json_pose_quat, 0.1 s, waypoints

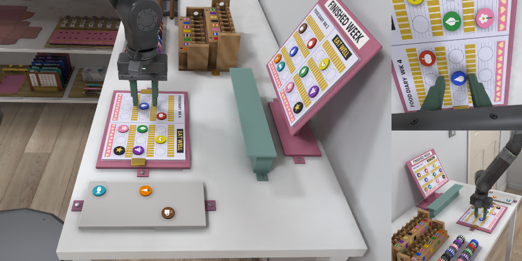R 512 90 34, 0 0 -100, -99 15 0, 36. Camera 482 -629 564, 17 73 -66, 98 -18 5
{"arm": {"position": [0.512, 0.090, 0.034], "rotation": [0.001, 0.654, -0.757, 0.000], "gripper": 0.036}}

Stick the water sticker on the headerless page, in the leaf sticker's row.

{"arm": {"position": [0.532, 0.088, 0.032], "rotation": [-0.001, 0.654, -0.757, 0.001]}}
